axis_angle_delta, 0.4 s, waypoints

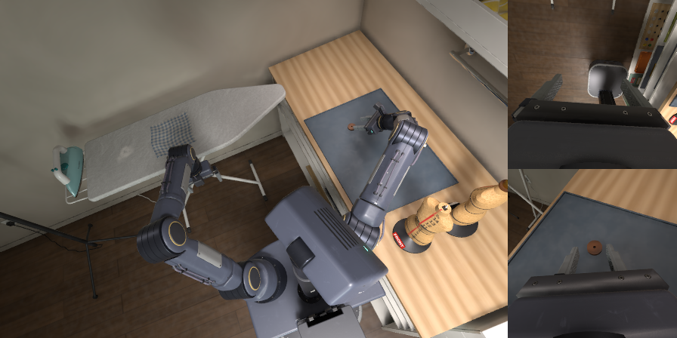R 568 -521 71, 65 40 -64, 51 -86 -1, 50. L 443 221 301, 0 0 -100, 0 -100 0, 110. Base. Camera -107 17 1260, 48 1 -87, -32 -93 -19

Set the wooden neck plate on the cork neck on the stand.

right position: 3.1 1.7 -4.6; rotation: -0.94 -0.23 -0.26 0.4
left position: 0.0 0.0 0.0
base: 0.0 0.0 0.0
